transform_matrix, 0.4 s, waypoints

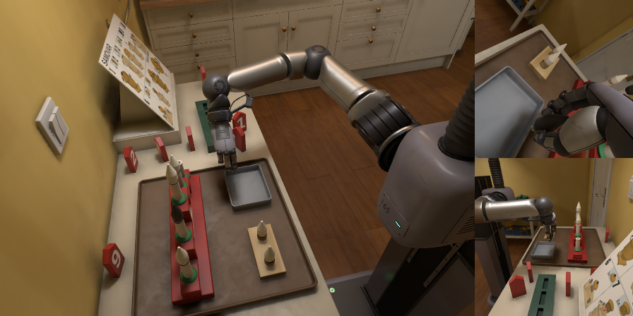R 408 -277 106, 0 -1 -100, 8 100 -1, 16, tips 12 24 104, 20 53 105, 5 52 105, -8 36 47. Base. Camera 471 297 666, -10 -72 -68, -98 20 -6
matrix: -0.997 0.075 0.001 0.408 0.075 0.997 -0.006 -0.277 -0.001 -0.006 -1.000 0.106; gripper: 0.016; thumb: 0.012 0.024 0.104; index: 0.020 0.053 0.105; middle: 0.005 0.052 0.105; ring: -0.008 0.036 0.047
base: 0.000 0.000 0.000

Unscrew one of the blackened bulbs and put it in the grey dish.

matrix: -0.996 0.084 0.001 0.346 0.084 0.996 0.002 -0.258 -0.001 0.002 -1.000 0.081; gripper: 0.001; thumb: 0.014 0.038 0.100; index: 0.019 0.045 0.103; middle: 0.005 0.047 0.103; ring: -0.008 0.036 0.046
